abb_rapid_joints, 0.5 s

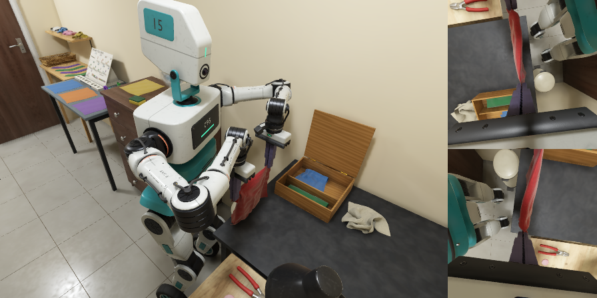R joints 98 32 -88 129 100 -90 25, 298 -88 205, -1 0 -100, 96 -29 -1, 2. L joints 93 35 -79 117 99 -100 -24, 365 113 233, -1 0 -100, -95 30 1, 2. Torso joints 374. Base. Camera 543 -704 883, -35 74 -58, 91 42 0
T_ROB_R: MoveAbsJ [98.3,32.0,-88.3,129.4,99.9,-90.2,24.6], vmax, fine, tool0;
T_ROB_R: g_MoveTo 2.0;
T_ROB_L: MoveAbsJ [93.0,35.0,-79.1,117.4,98.7,-100.3,-23.9], vmax, fine, tool0;
T_ROB_L: g_MoveTo 2.1;
Set_torso [374.3];
Set_base [0.0,0.0,0.0];

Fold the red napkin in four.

T_ROB_R: MoveAbsJ [97.6,35.0,-90.8,122.8,97.6,-89.6,14.7], vmax, fine, tool0;
T_ROB_R: g_MoveTo 0.0;
T_ROB_L: MoveAbsJ [91.9,29.9,-80.8,105.8,94.7,-99.6,-30.9], vmax, fine, tool0;
T_ROB_L: g_MoveTo 0.0;
Set_base [-0.2,0.0,0.0];
